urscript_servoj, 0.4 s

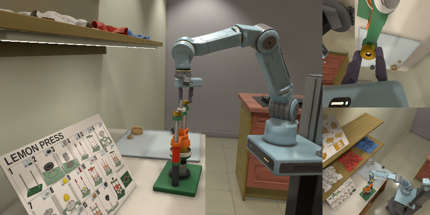R joints -42 35 -37 77 -5 89 55, 588 191 304, 1 0 -100, 97 23 1, 29. Torso joints 597. Base. Camera 733 1178 495, -6 -97 -22, -100 6 1
servoj([-0.7260, 0.6039, -0.6428, 1.3460, -0.0907, 1.5467, 0.9641])
rq_move(151)
set_torso([0.597])
set_base([0.000, 0.000, 0.0000])

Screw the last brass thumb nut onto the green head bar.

servoj([-0.8540, 0.6741, -0.9288, 1.3688, 0.0571, 1.6210, 1.6884])
rq_move(172)
